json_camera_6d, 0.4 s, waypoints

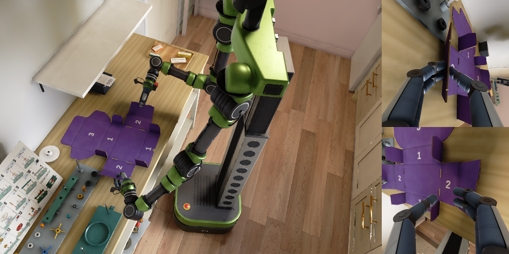R -277 -135 1861, -37 81 45, 1 -48 87, 30, tips 0 -25 146, 12 23 147, -12 23 147. L -371 262 1669, -55 -28 79, 22 -96 -19, 0, tips 0 10 146, 12 -6 147, -12 -7 147. Base. Camera 2434, 9 -59 -80
{"right": {"position": [-0.277, -0.135, 1.861], "rotation": [-0.929, -0.328, -0.173, 0.009, -0.485, 0.875], "gripper": 0.030, "thumb": [0.000, -0.025, 0.146], "index": [0.012, 0.023, 0.147], "middle": [-0.012, 0.023, 0.147]}, "left": {"position": [-0.371, 0.262, 1.669], "rotation": [-0.806, -0.064, -0.589, 0.217, -0.957, -0.193], "gripper": 0.000, "thumb": [0.000, 0.010, 0.146], "index": [0.012, -0.006, 0.147], "middle": [-0.012, -0.007, 0.147]}, "base": [0.000, 0.000, 0.000]}

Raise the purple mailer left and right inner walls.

{"right": {"position": [-0.268, -0.182, 1.923], "rotation": [-0.798, -0.558, -0.228, -0.015, -0.360, 0.933], "gripper": 0.030, "thumb": [0.000, -0.024, 0.146], "index": [0.012, 0.023, 0.147], "middle": [-0.012, 0.023, 0.147]}, "left": {"position": [-0.342, 0.236, 1.690], "rotation": [-0.765, 0.022, -0.644, 0.131, -0.973, -0.190], "gripper": 0.000, "thumb": [0.000, -0.019, 0.126], "index": [0.012, 0.019, 0.132], "middle": [-0.012, 0.018, 0.132]}, "base": [0.000, 0.000, 0.000]}
